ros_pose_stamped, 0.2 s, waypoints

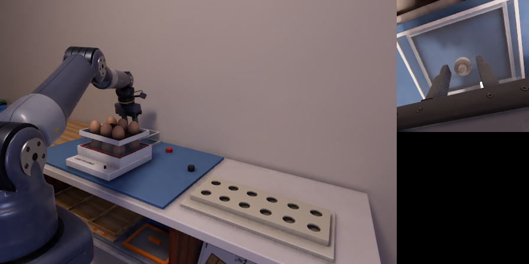R 699 298 83, 18 -1 -98, 1 -100 1, 46. Base. Camera -139 -481 426, 85 44 -29, 48 -88 6
pose: {position: {x: 0.6995, y: 0.2978, z: 0.0832}, orientation: {x: 0.996, y: 0.004, z: 0.089, w: 0.004}}
gripper: {position: 0.0458}
base: {forward: 0.0000, left: 0.0000, turn_left: 0.000}

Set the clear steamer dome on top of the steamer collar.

pose: {position: {x: 0.6994, y: 0.2978, z: 0.0829}, orientation: {x: 0.996, y: 0.001, z: 0.086, w: 0.004}}
gripper: {position: 0.0188}
base: {forward: 0.0000, left: 0.0001, turn_left: 0.000}
